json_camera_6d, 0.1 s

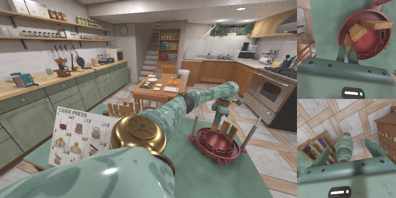R 271 469 -277, 0 88 47, -49 41 -77, 110. L 417 136 655, 0 89 46, -29 44 -85, 11. Base. Head 84 28. Camera 558, 0 -89 -46
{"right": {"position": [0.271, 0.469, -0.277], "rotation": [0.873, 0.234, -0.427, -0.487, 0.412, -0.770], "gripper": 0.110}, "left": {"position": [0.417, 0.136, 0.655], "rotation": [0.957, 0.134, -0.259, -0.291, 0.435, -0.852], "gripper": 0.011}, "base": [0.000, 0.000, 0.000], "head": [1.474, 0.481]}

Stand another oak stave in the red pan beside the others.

{"right": {"position": [0.271, 0.469, -0.277], "rotation": [0.873, 0.234, -0.427, -0.487, 0.412, -0.770], "gripper": 0.110}, "left": {"position": [0.418, 0.141, 0.657], "rotation": [0.957, 0.133, -0.259, -0.291, 0.435, -0.852], "gripper": 0.000}, "base": [0.000, 0.000, 0.000], "head": [1.472, 0.481]}
